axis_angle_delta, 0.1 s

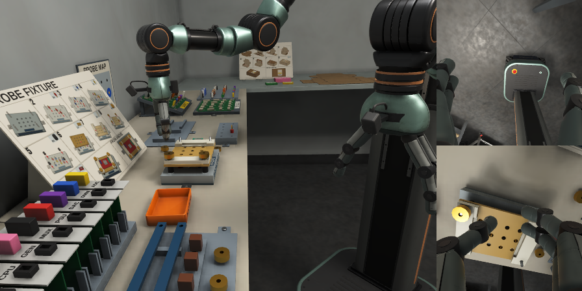R 594 -334 112, 0 0 -100, -39 -92 0, 29, tips 0 -24 145, 12 23 147, -12 23 147. L 484 183 114, 0 0 -100, 0 -100 0, 126, tips 0 75 145, 12 -74 147, -12 -74 147. Base. Camera 941 367 348, -56 -75 -35, -79 61 -5

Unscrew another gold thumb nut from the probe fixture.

right position: 1.5 3.1 0.3; rotation: 0.00 0.00 -1.00 26.5; gripper: 2.9; thumb: 0.0 0.0 0.0; index: 0.0 -0.1 -0.1; middle: 0.0 0.0 0.0
left position: 0.0 0.0 0.0; rotation: -0.65 -0.76 0.02 0.1
base: 0.0 0.0 0.0
